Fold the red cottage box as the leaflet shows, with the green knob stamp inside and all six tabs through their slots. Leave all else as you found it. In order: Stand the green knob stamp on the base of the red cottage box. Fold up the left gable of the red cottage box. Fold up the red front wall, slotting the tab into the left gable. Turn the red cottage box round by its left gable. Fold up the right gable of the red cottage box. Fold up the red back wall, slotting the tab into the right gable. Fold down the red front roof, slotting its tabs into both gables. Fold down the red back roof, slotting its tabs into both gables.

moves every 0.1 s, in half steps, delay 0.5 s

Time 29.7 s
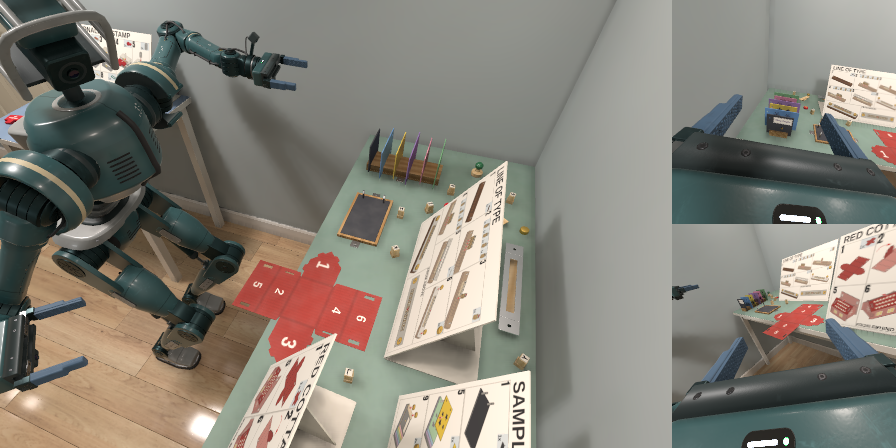C548 R388651325590507542542506409110e307688356 L475624513597508478477512403110e363617573

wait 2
L501496494497502499500
L502492485493506497500
L503486475490512495500
L503482467485516495500
L500480458483522496500e515508502
L498478447481528495500e522506501
L495476439479532497500e529512501
L491476433478536499500e533514501
L485478427478540502500e538516500
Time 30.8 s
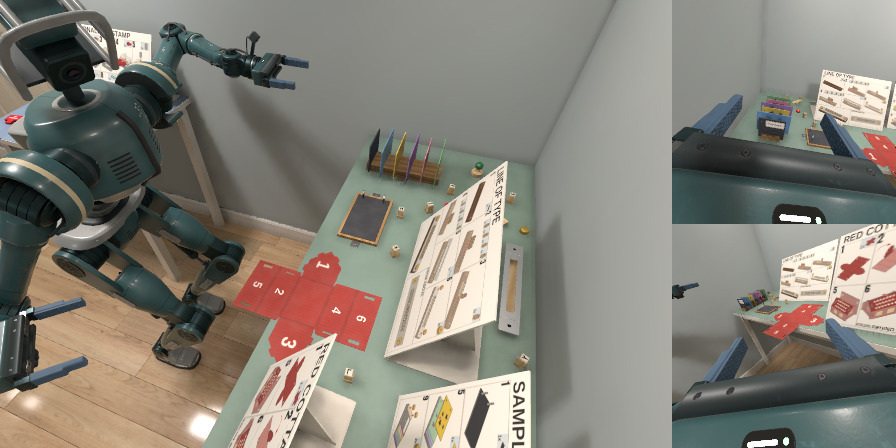C548 R388651325590507542542506409110e307688356 L476621508595503470470505405110e366619574

L479484424481544507500e538512497
L472490421484548512500
L467500420487550517500
L462508420495550522500e552512493
L459522426503548528500e552510489
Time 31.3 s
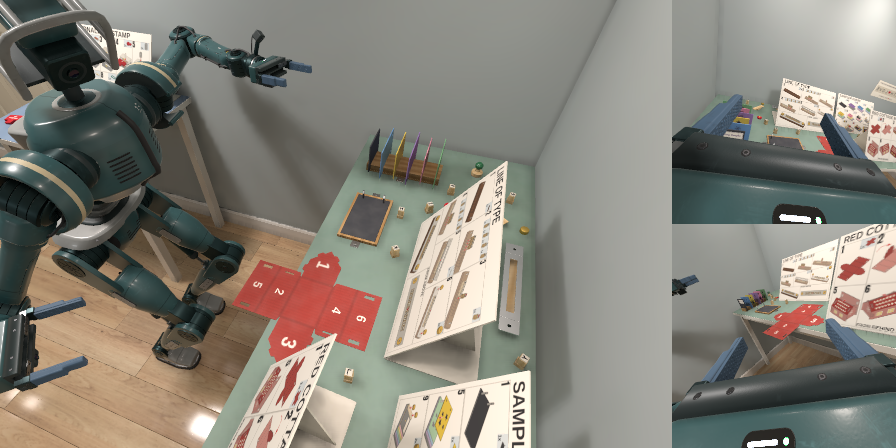C548 R388651325590507542542506409110e307688356 L474615491582493443442488419110e374622574

L459538434511544533500
L461550442519540538500
Re500498500 L468560452526532543500e557504481
L476566465535524544500
L483570480542514542500
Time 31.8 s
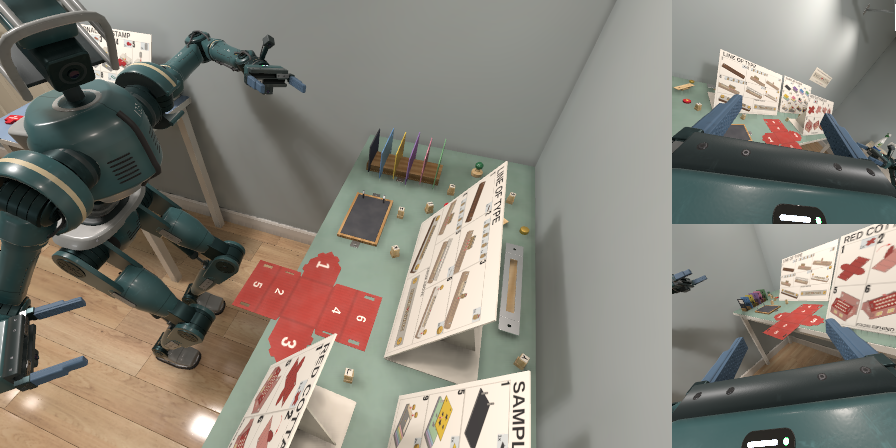C548 R388651325590507542542506409110e307688355 L465616470549499413417469454110e387626572

L496578493549504540500
L506574506552492538500
L518568517553480536500
L529560527554470530500
L537550536552464524500
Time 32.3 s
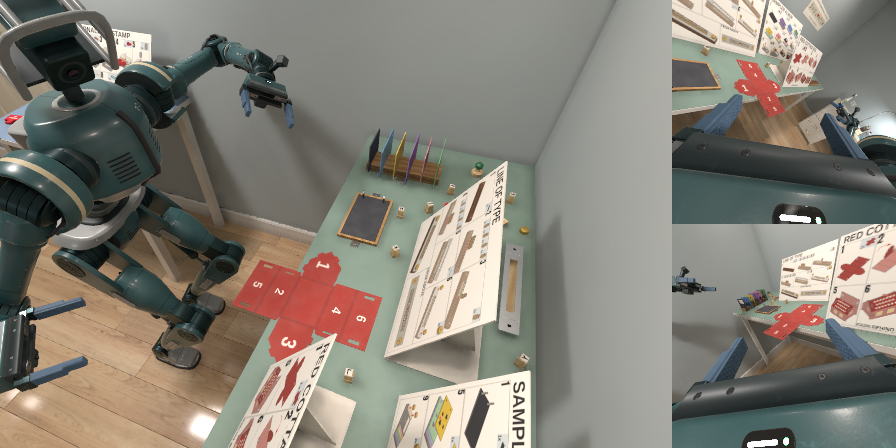C548 R388651325590507542542506409110e307688356 L457632458517536408423447465110e403627567

L542536542548456517500
L545524545547450511500e540484466
L546512547543448504500e537486465
L546500547537448498500e530484469
L543490544532448494500e529482468
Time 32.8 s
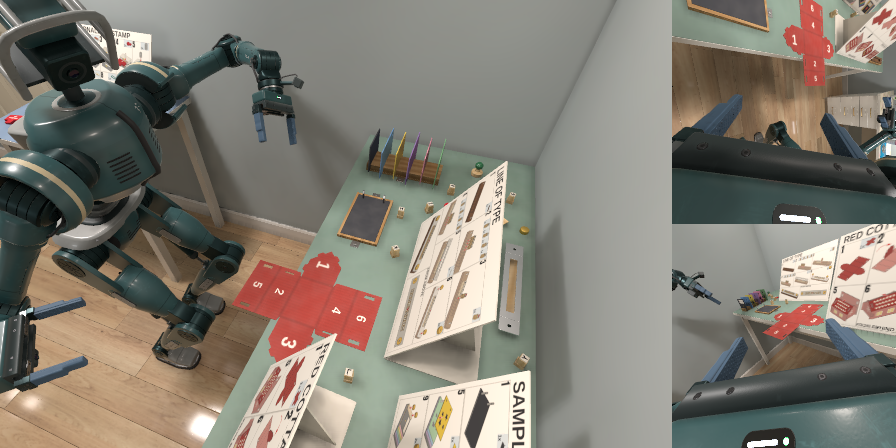C548 R388651325590507542542506409110e307688356 L462650463514578439451452427110e416623559

L539484540527450490500
L534480536521454489500
L527478533519460488500
L521478527514466489500
L517480520511472488500
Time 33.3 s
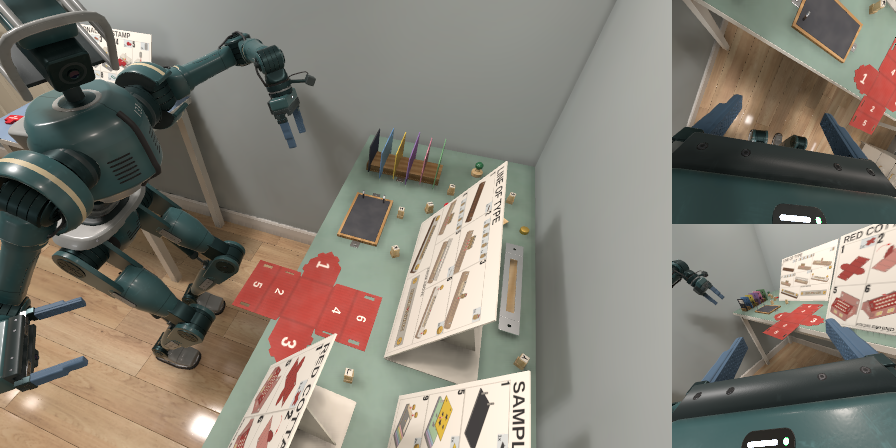C548 R388651325590507542542506409110e307688356 L475652476529594483495484401110e425618550

L512484516508478490500
L506490510505486492500
L503494505502492496500
hold
hold
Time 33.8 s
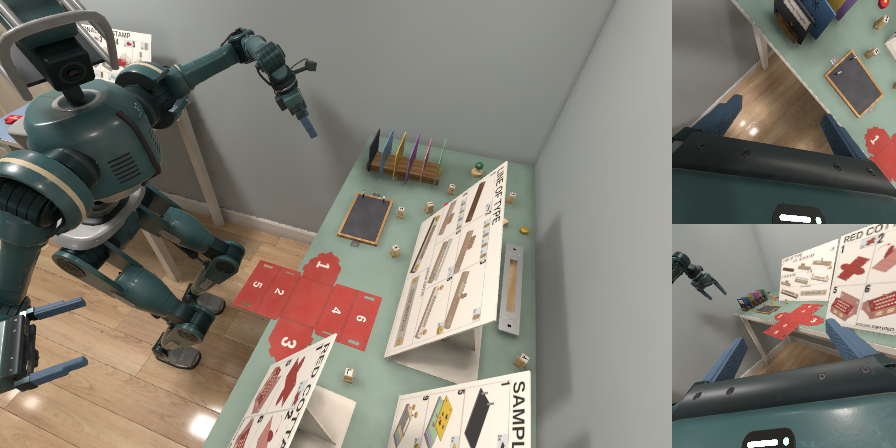C548 R388651325590507542542506409110e307688356 L482646484540591511530499404110e429614545

L500500500
hold
B501501499
B504503491
B509507479
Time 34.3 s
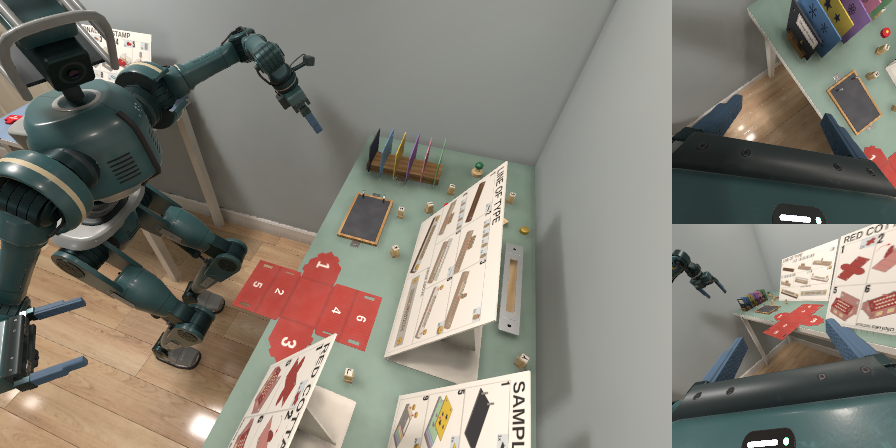C548 R388651325590507542542506409110e307688356 L483645486542589517536500407110e430613543

B516512465
B522517454
B526520444
B530522436
B533524429
B535525425
B536525424
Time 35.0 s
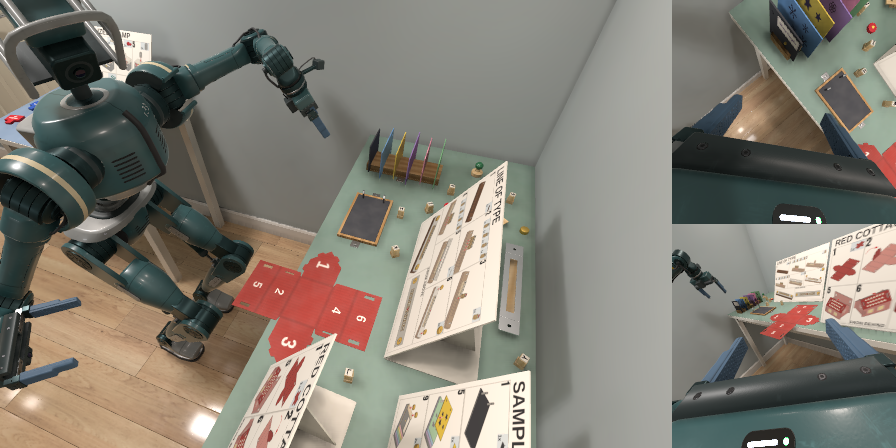C548 R383651325594507533533506406110e306688363 L493645476544589512527500404110e447613538

B535525426
B533524430
B530522436
B526519444
B521516454
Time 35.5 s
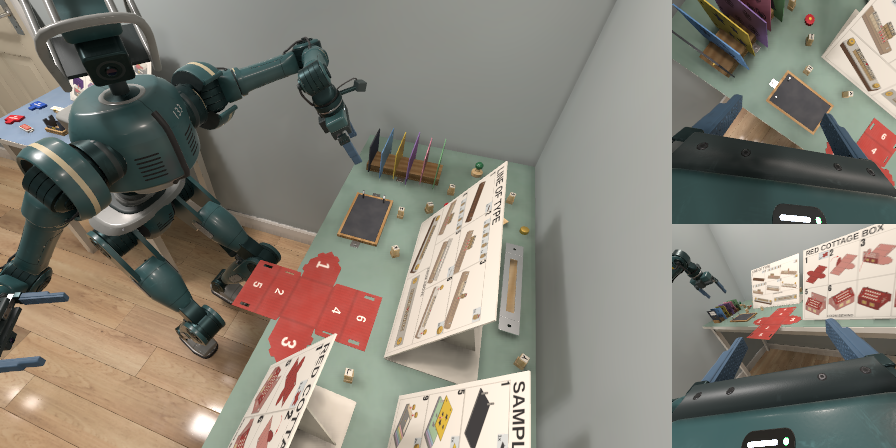C548 R371651327599507507507506400110e307688384 L518645443545589500501500400110e489613516

B515512466
B510507478
hold
hold
hold
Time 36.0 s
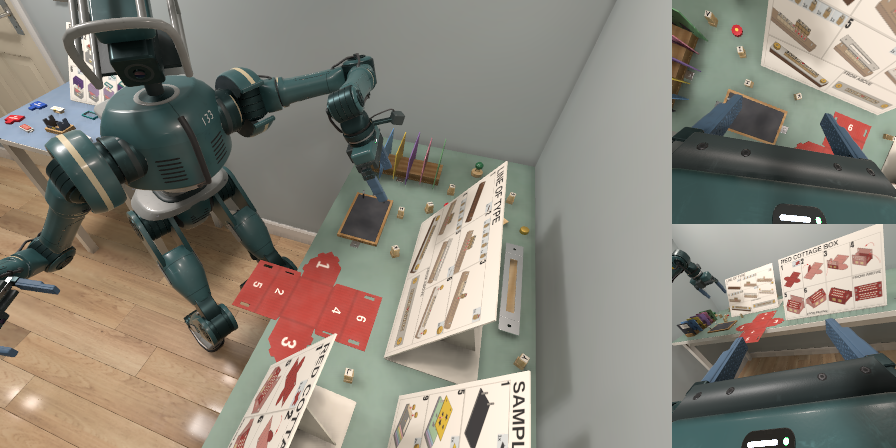C548 R362651331598508484484506402110e313688401 L531645410544589490478500402110e520613488

hold
hold
hold
R512502493499496503496 L512502511
R531506481499492506483 L526504526500500500492
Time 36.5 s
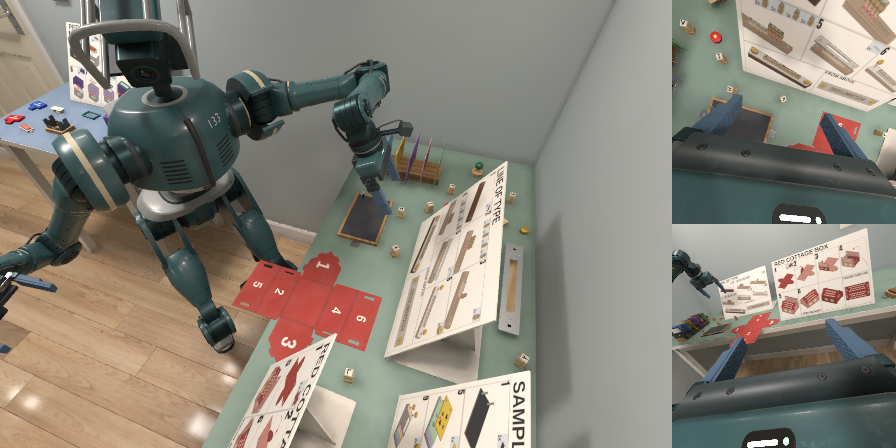C548 R360651331598507480480506402110e314688404 L532645405544589488474500403110e524613483

R556512465497486511500 L547508546
R578518454495480515481 L566512565500500500487
R594520454493476519500 L579514578500502500500
R603520457494476520483 L582516583500502500493
R608520466495476519500 L585516584
R611522474494476518484 L585514584500500500494
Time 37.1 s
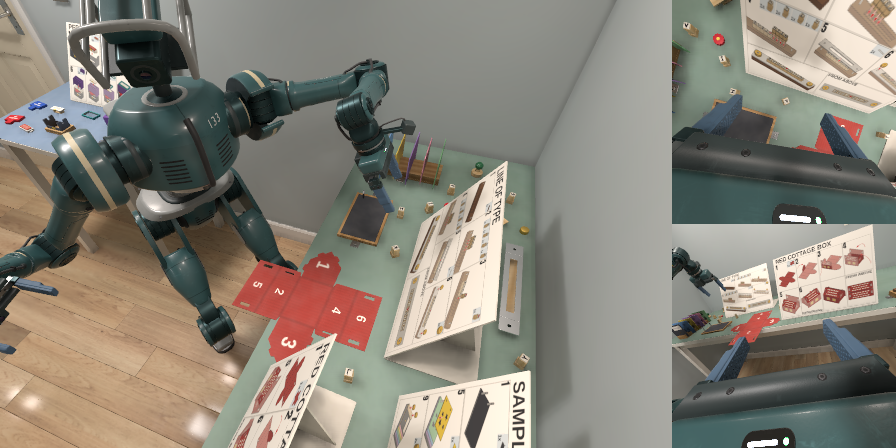C548 R365652329598510485484505401094e313687397 L536645409544589488474500403105e524615489

R612522483494478518500 L584514582
R612520492494478518485 L582514583502500499494
R613518500494480518500 L582514583502502499500
R613518508494480518486e555468419 L584516582500502500494
R612518518495480515500e576486429 L584518582
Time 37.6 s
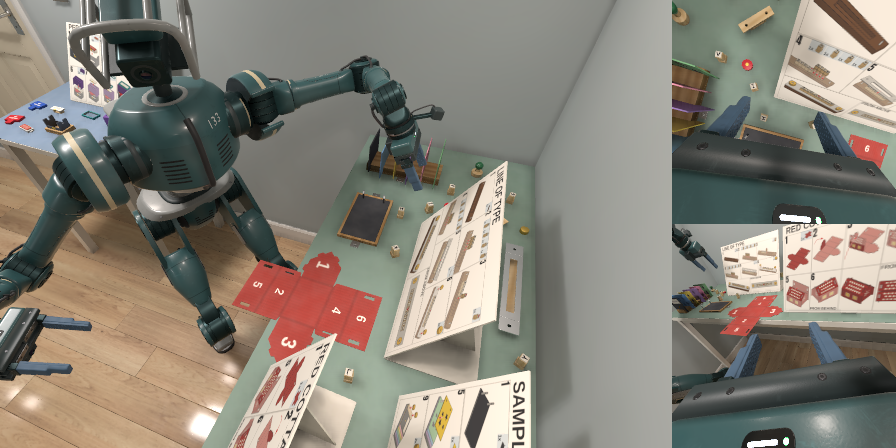C548 R392657318596526507507499400063e313677371 L558649430543589488473500404085e519621510

R612518525495480515486e590498440 L580520580500500500497
R611516535495480515500e600504450 L575528571
R609514543495480515487 L572536563501500497497
R607514551495480515500 L567544559
R601514557495480515488 L564548554500502500500
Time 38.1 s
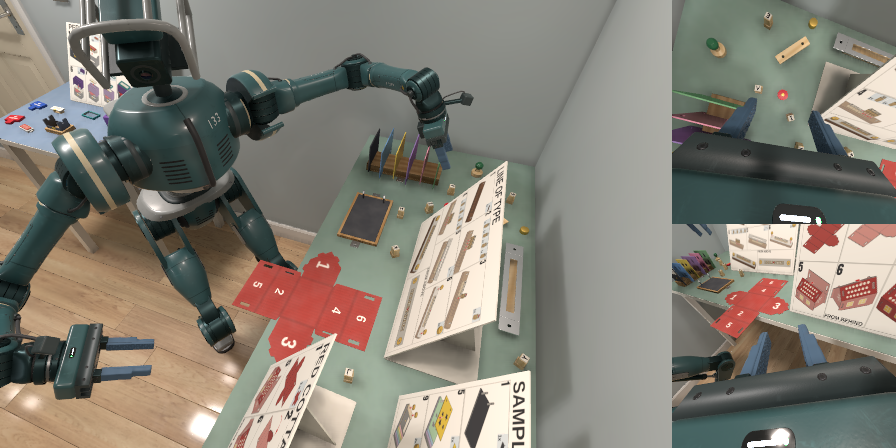C548 R423663318587542525529497404032e326668349 L580653453543589487472500404071e514624520

R592512561497482514500 L563548553
R578510558497484511500 L562546551500500500497
R554506542497488507500 L551538544
R531502523498494504500e523498500 L538528531e511498477
R512500511e514502500 L522514517
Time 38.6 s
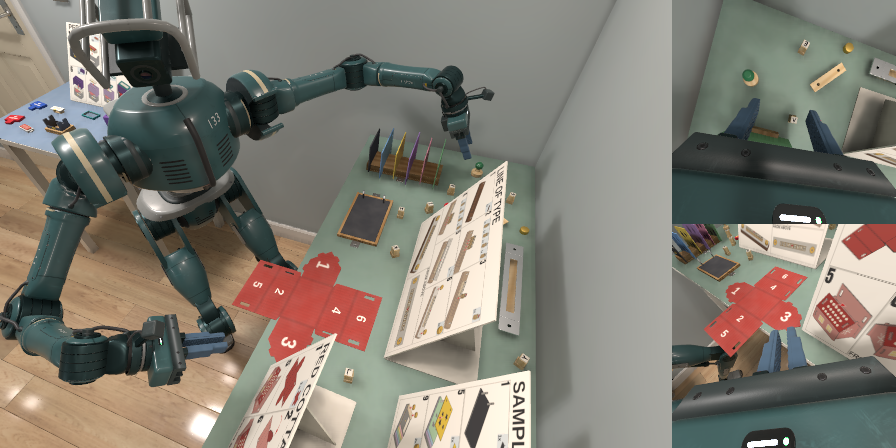C548 R452667330574555539548498412006e354668339 L600663472543589487472500404065e515626520

hold
hold
L500500500
hold
hold
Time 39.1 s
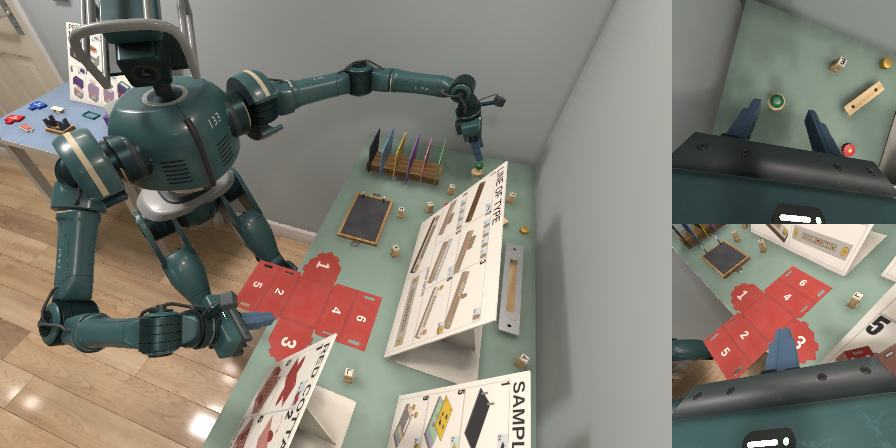C548 R467669341565562545557500418000e367667338 L613673484543589487471500404062e518626514

L500514500500500500496
L501528502502500499489
L507542503
L510546501499500498496
L511544498
L511534498
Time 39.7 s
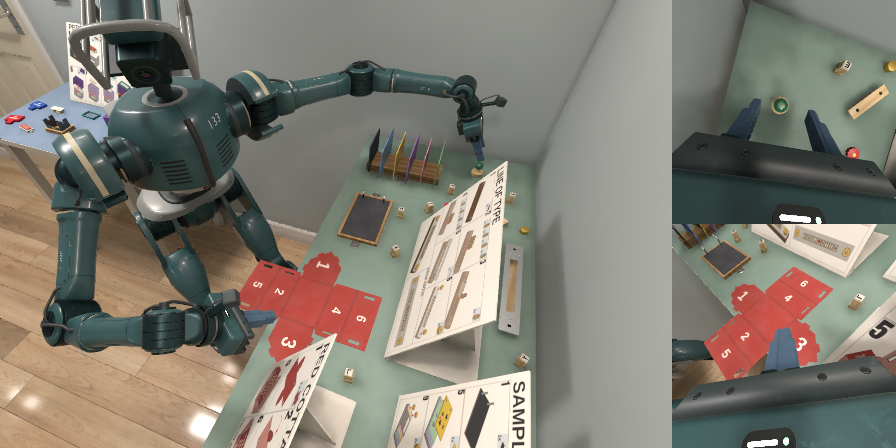C548 R468669341565561545557500418000e368668338 L614674484543589487471500404062e518627513

L510524496
L507516496
hold
L500502500500502500497
L501500502500500500497
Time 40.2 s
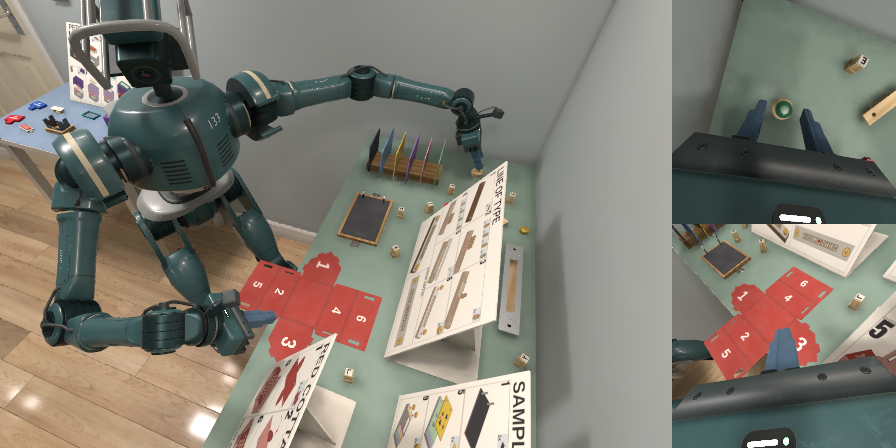C548 R468669341565561545557500418000e367668338 L616685484544589487471500404048e519630510

hold
hold
hold
L500498500500500500460
L500500500500500500460
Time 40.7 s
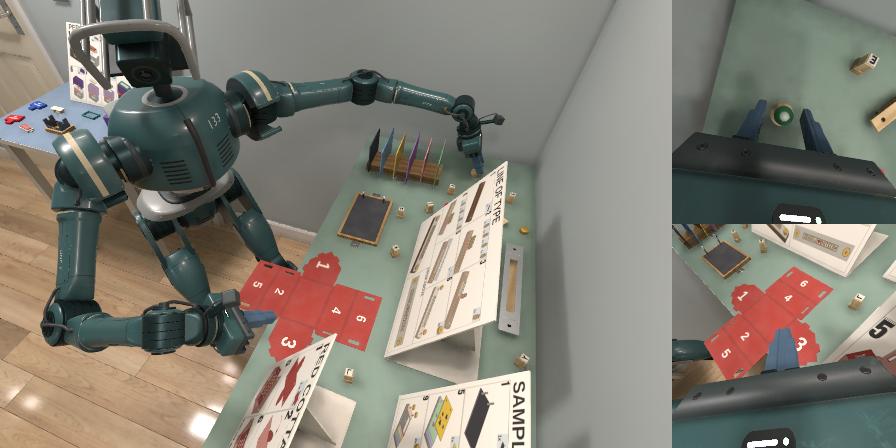C548 R468669341565561545557500418000e367668338 L617688484544589487471500404045e520630509

L500500500500500500464
hold
hold
hold
L498492501
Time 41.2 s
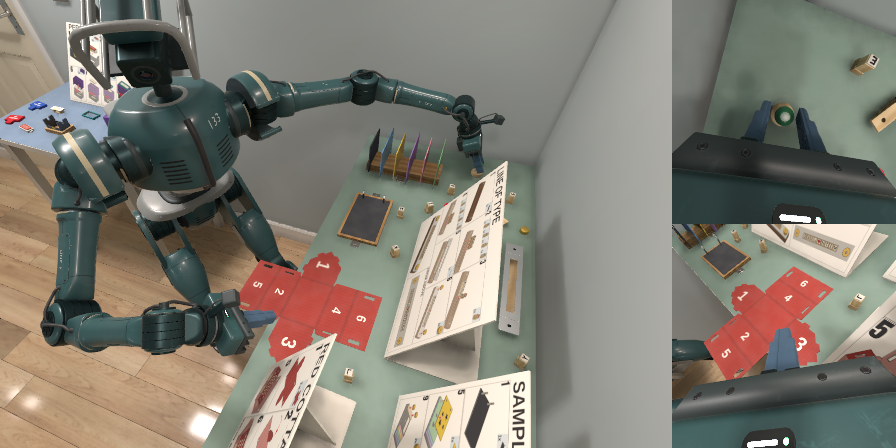C548 R468669341565561545557500418000e367668338 L617687484544589487471500404027e520630509

L498480501
L498456501
L497430499
L492414495
L485412491500502500500
L468422475
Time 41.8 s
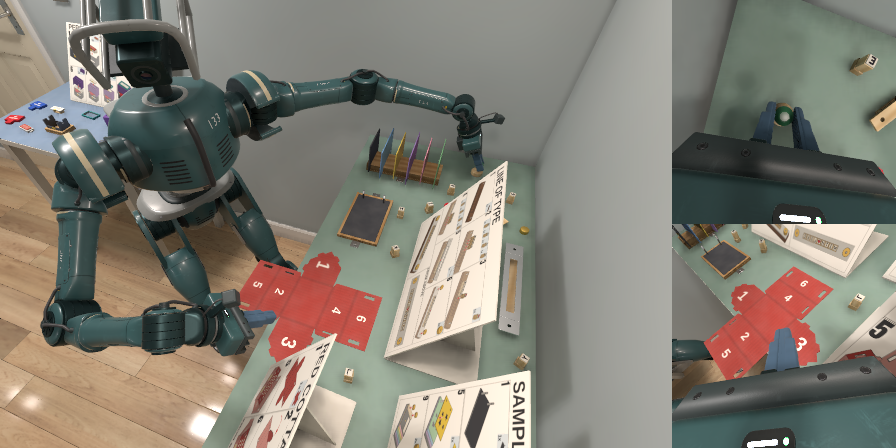C548 R468669341565561545557500418000e368668338 L617685484544589487471500404024e520630509

L444436455500504500500
L423450437501506502500
L411458425501508502500
L407470421500510500500
L402482422498510501500
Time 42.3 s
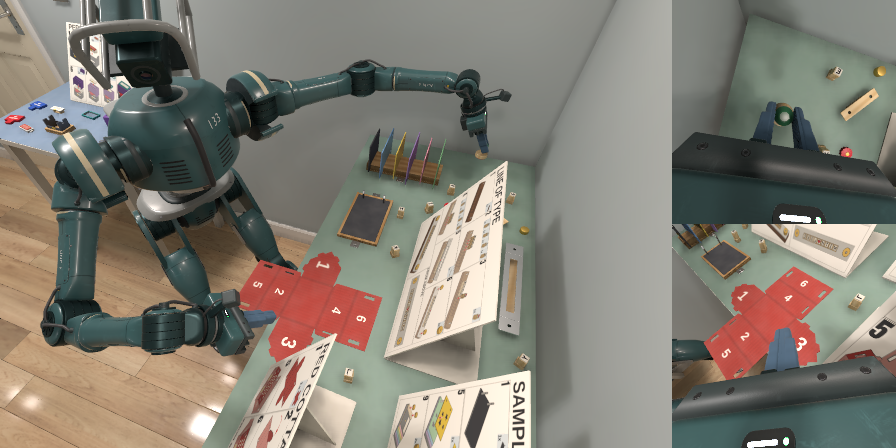C548 R468669341565561545557500418000e368668338 L613664481544589486470500404024e518625513

L398492419499508503500
L397500418499508503500
L397504418499510503500e500494496
L397504420499510503500e505490490
L397504420500510500500e511490479
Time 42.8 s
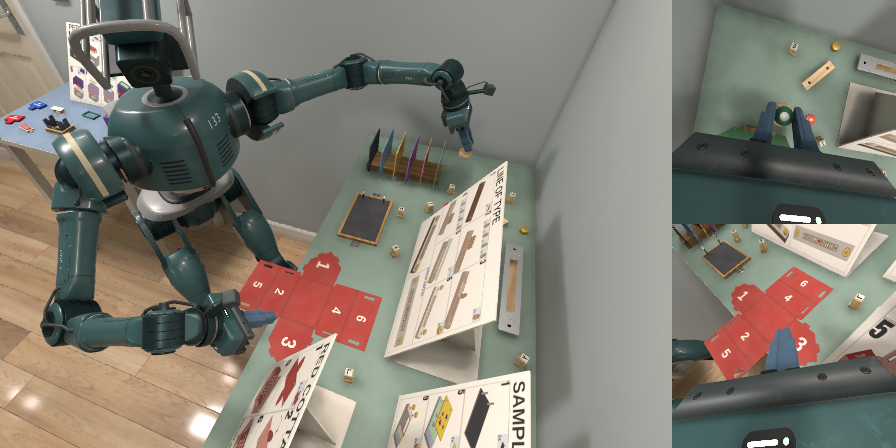C548 R468669341565561545557500418000e368668338 L590654462543589484464501407024e514625521

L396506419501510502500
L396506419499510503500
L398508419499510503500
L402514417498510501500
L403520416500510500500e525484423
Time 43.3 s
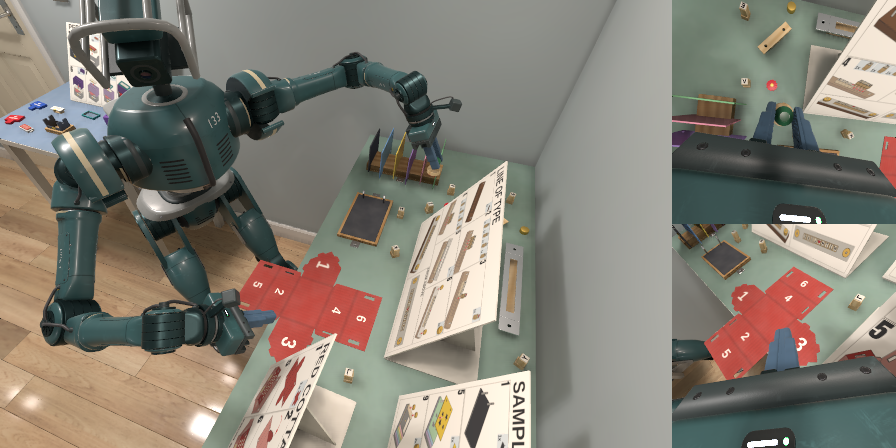C548 R468669341565561545557500418000e367667338 L562654440542589480456501410024e515623519

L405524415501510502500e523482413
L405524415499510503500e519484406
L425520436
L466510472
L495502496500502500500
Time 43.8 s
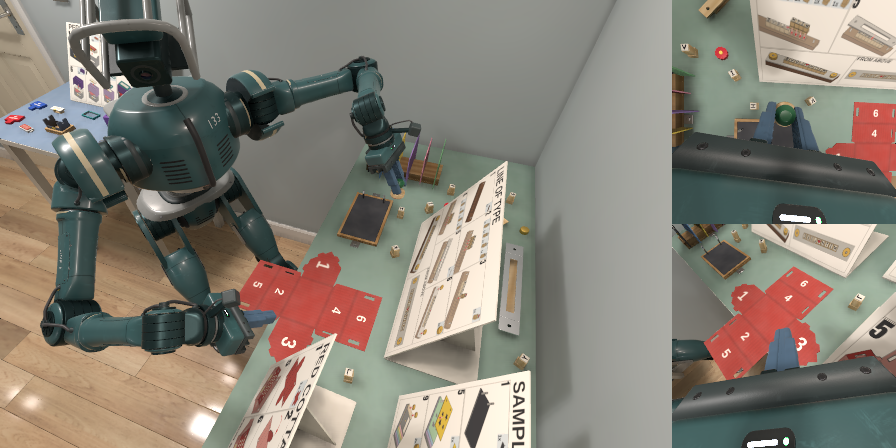C548 R468669341565561545557500418000e367667338 L535657417539589477448501414008e522620504

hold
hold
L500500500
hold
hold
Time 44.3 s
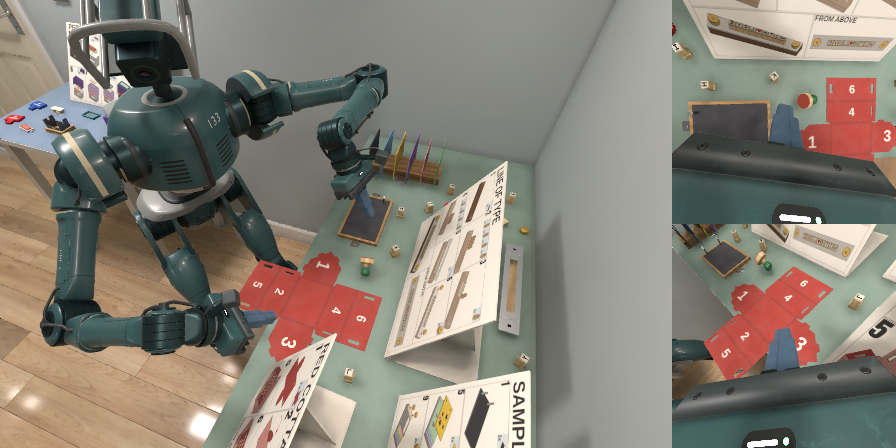C548 R468669341565561545557500418000e367667338 L520661404538589475445500417000e525618489

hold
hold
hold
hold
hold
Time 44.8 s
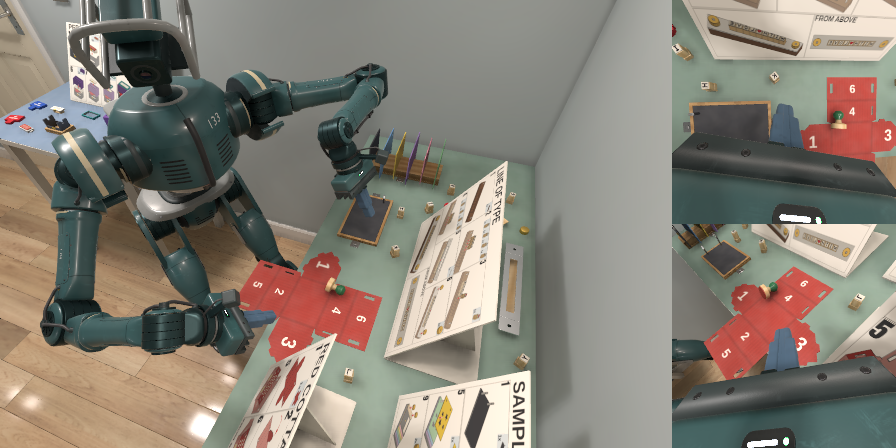C548 R468669341565561545557500418000e367667338 L521661404538589475444500417000e525618489

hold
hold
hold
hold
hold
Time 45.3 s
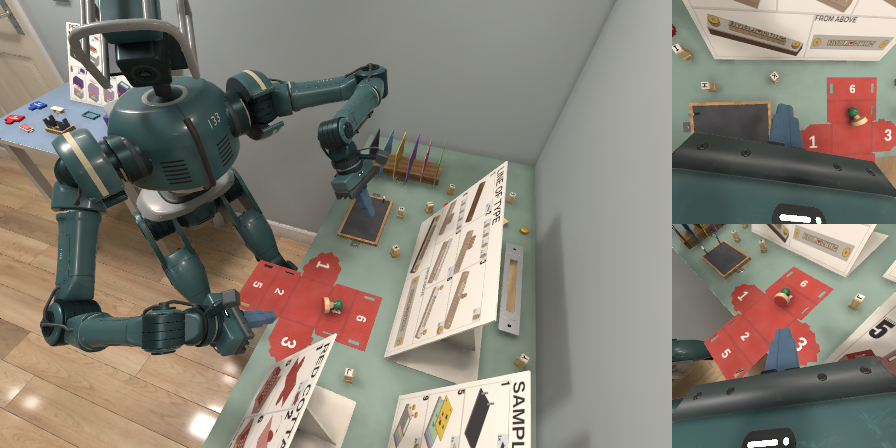C548 R468669341565561545557500418000e367667338 L521661404538589475444500417000e525618489

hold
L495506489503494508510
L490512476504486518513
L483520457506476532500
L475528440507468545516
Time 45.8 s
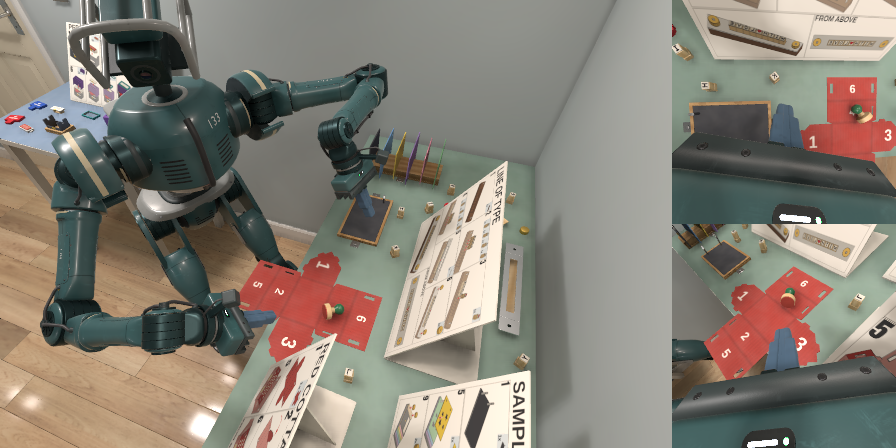C548 R468669341565561545557500418000e367667338 L521661404538589475444500417000e525618489

L471532431508462551500
L469530427508460554512
L466528427509462556500
L468528426508462554510
L471532426507462550500
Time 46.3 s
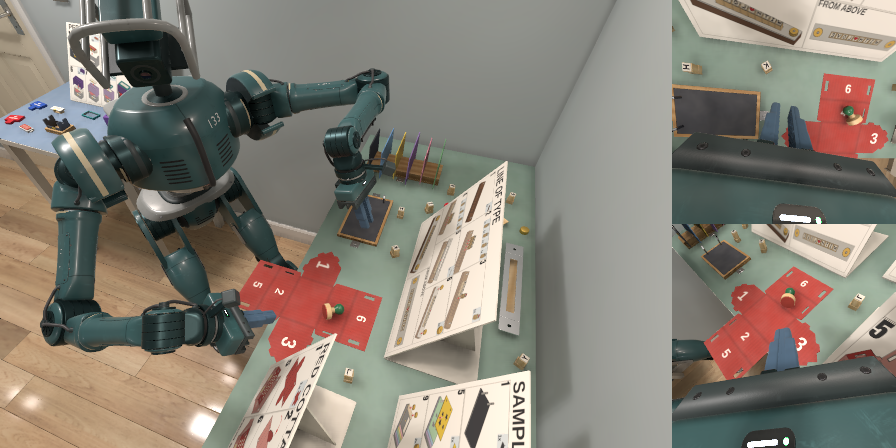C548 R468669341565561545557500418000e367667338 L517665396520597484460493409022e525619477

L475534429508466547505
L476542430506470543500
L476546435504472537503
L482540448503478528500
L488532458504484521500
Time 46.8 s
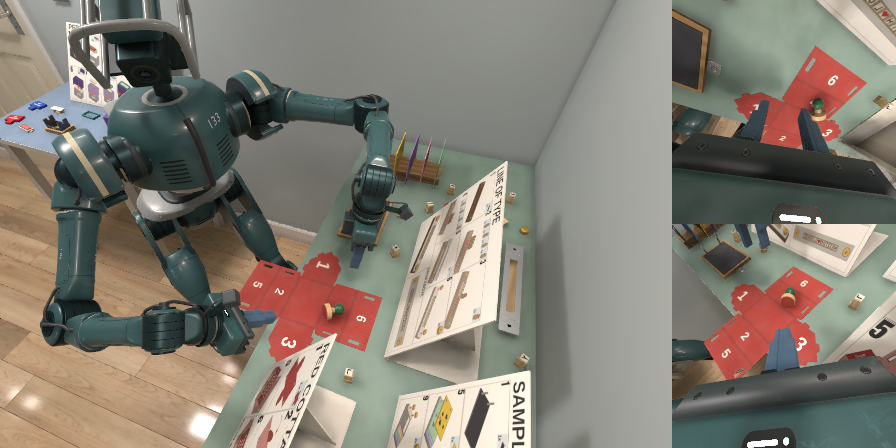C548 R468669341565561545557500418000e367667338 L509673375474596490501490400042e522626456

L493518474500490512500
L496506490500496504500
L500500500
hold
hold
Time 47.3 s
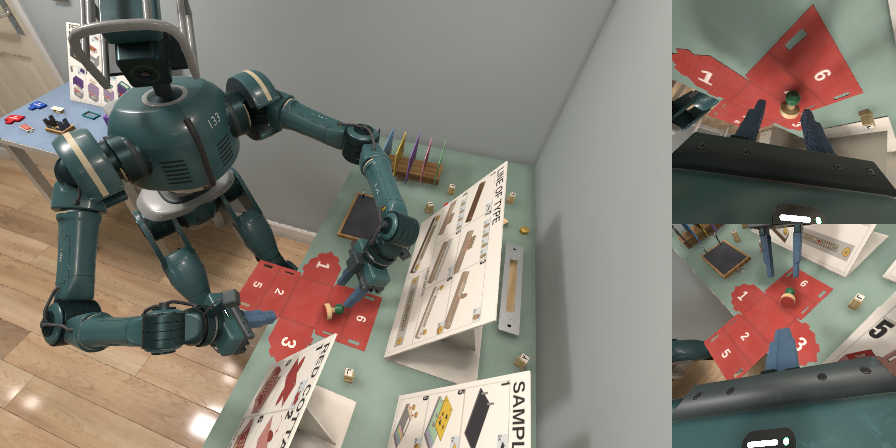C548 R468669341565561545557500418000e367667338 L503684360447584486525500403050e514636440

hold
L498512497499500498497
L492524495499500498493
L487534494
L487536494
L490526495
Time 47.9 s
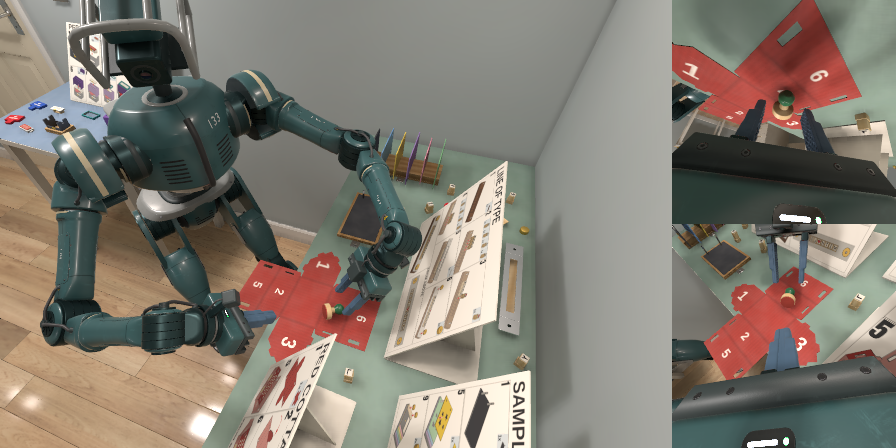C548 R468669341565561545557500418000e367667338 L503685358446583485527500404050e513637439

L492516498500498500460
L494506499500498500460
L499502498500500500465
hold
hold
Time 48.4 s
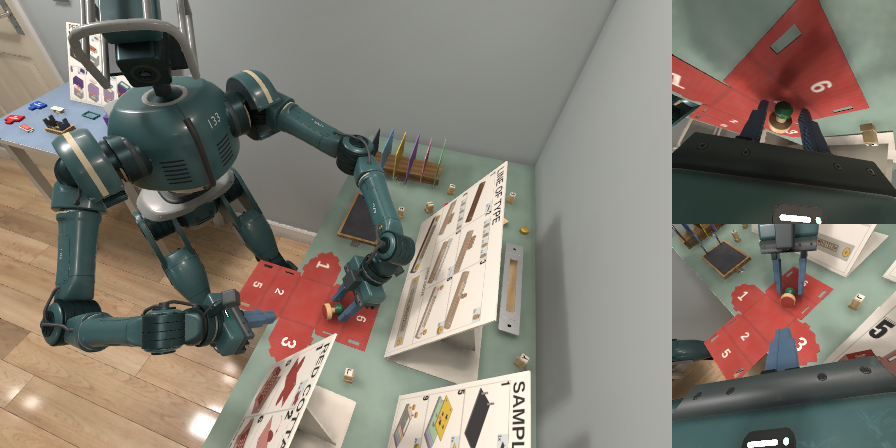C548 R468669341565561545557500418000e367667338 L500692357446583485527500404043e512641438

L500502500
L500500500
L500490500
L500474500499500498500
L498458501497502492500
L496452505497506483500
L492462510494514468500
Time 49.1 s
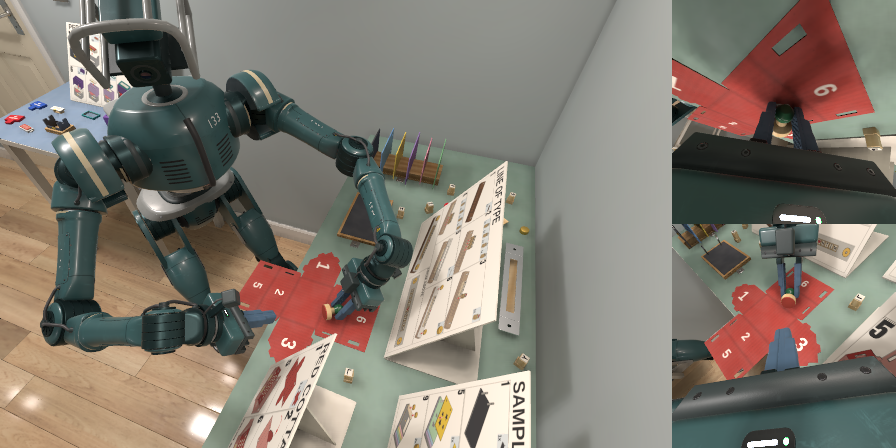C548 R468669341565561545557500418000e367667338 L499693357446583485527500404023e512641438

L489476512491520456500
L487484513492522449500
L485486514491522447500
L485488514491522447500
L487490513491522447500
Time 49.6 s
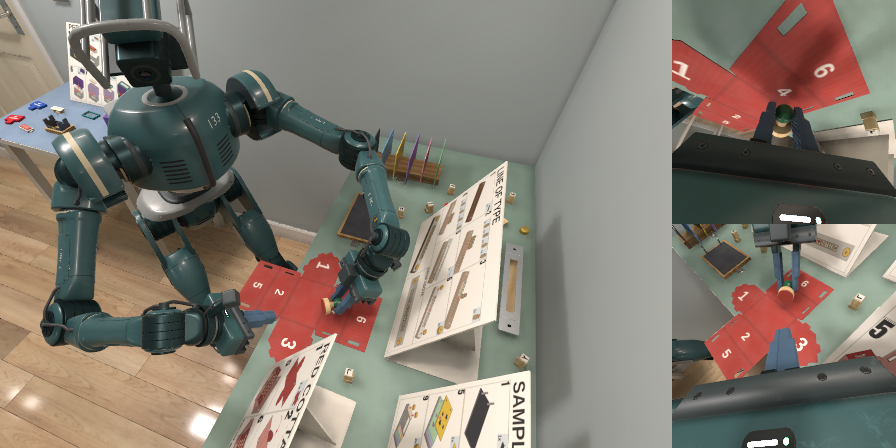C548 R468669341565561545557500418000e367667338 L499684358454587485524496403023e515634441

L487490513490522445500e495456496
L484492512490522445500
L484492512491522447500
L485496514491522447500
L485496514490522445500
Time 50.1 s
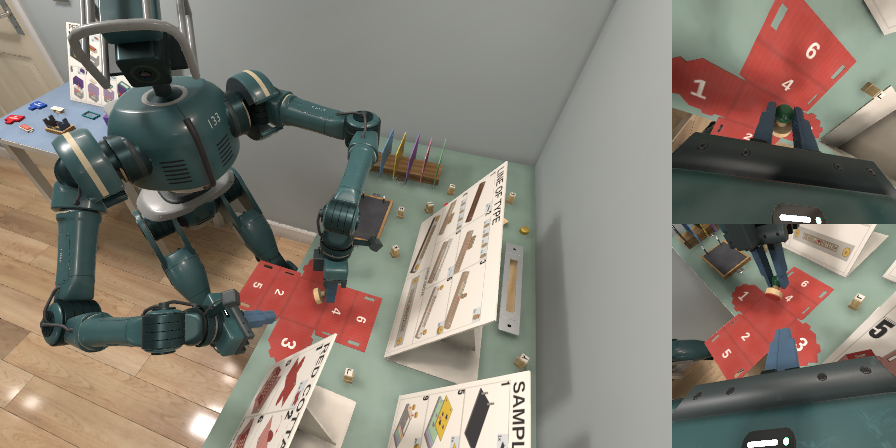C548 R468669341565561545557500418000e367667338 L495680361497598482497482402023e516623443

L486498511490522445500
L485498509491520447500
L484500512491520447500
L486500511491520451500e464488461
L488500507492516460500
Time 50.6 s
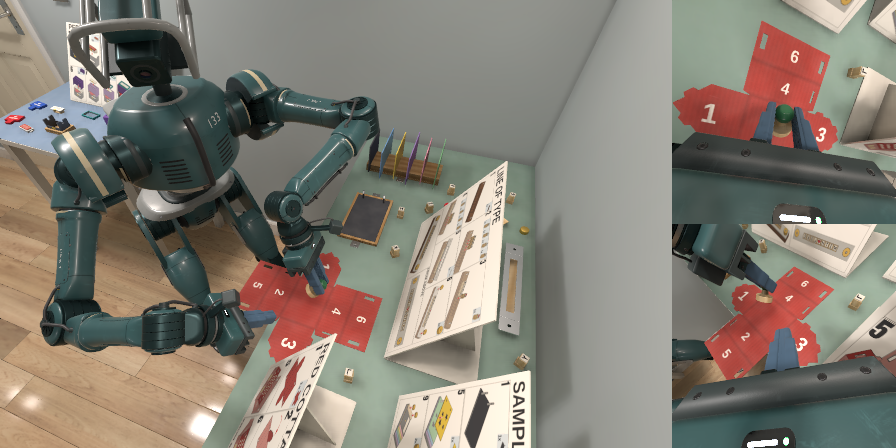C548 R468669341565561545557500418000e367667338 L491678365541586469467482407023e513615439

L493500504495510477500
L497502502498504489500
hold
L500500500
hold
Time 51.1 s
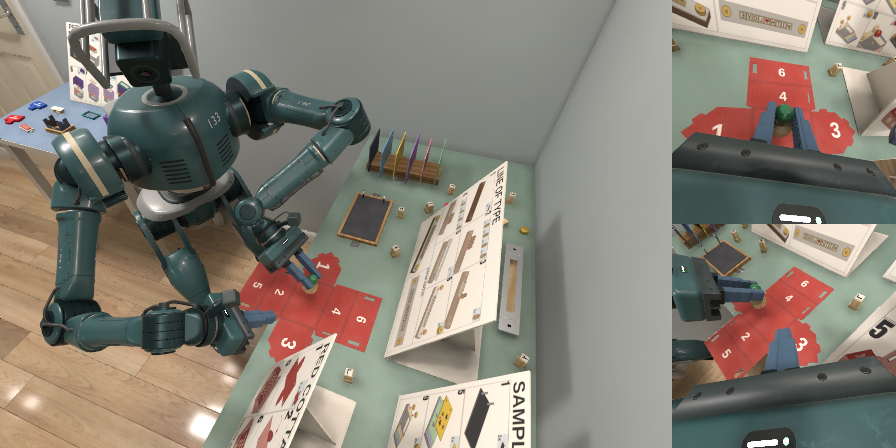C548 R468669341565561545557500418000e368668338 L487678368568556452444497417023e504612429

hold
L500510500
L498522501
L498530501501500502500
L500530500
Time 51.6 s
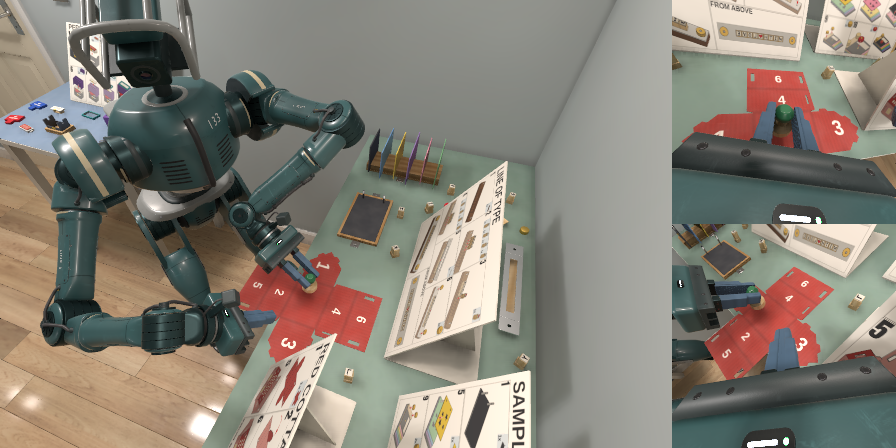C548 R468669341565561545557500418000e367668338 L486678368571549449442500419023e503612428

L499524498
L500514500500500500523
L500506500
hold
hold
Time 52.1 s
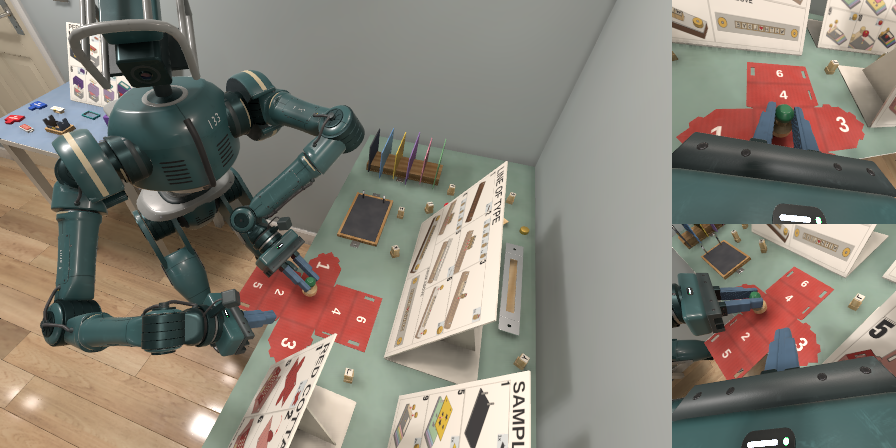C548 R468669341565561545557500418000e367668338 L486684368570550450442500419023e503616427

hold
hold
hold
hold
L498498501
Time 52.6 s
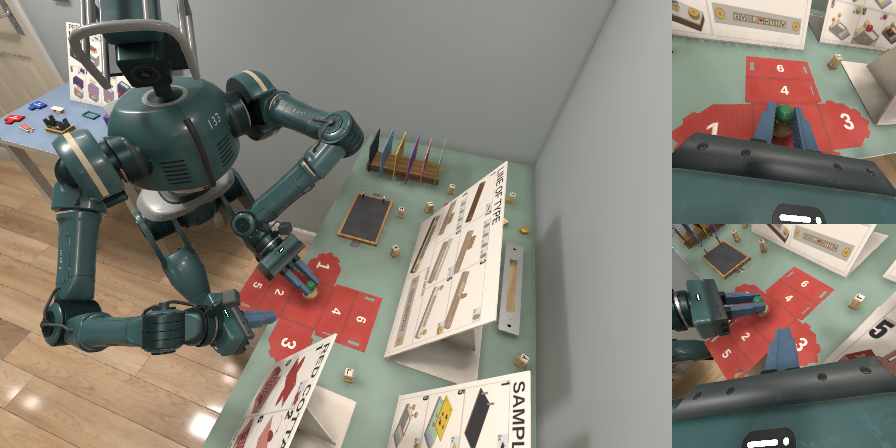C548 R468669341565561545557500418000e367668338 L486686368570550450442500419023e503617426

L491488508
L480478517501500502504
L475470525508508505500
R502502503 L479468527518518506511e514456527
R512516519 L496482528536532513500
